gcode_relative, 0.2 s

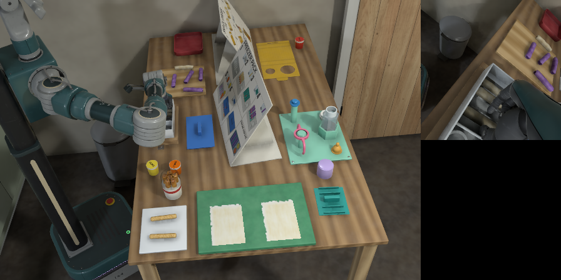R 399 -133 843, -15 -26 -95, 48 83 -30, 11, tips 15 28 124, 15 66 126, 6 42 70, -10 40 64, -21 39 58. Base. Camera -43 -1378 1995, 33 63 -71, 84 -53 -8

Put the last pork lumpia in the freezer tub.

G91 G1 X0.0 Y0.0 Z0.0 A0.0 B0.0 C0.0 S10.8
M100 (middle) 0.1 -0.1 1.2
M100 (ring) 0.0 0.9 0.6
M100 (little) -0.2 0.1 0.9
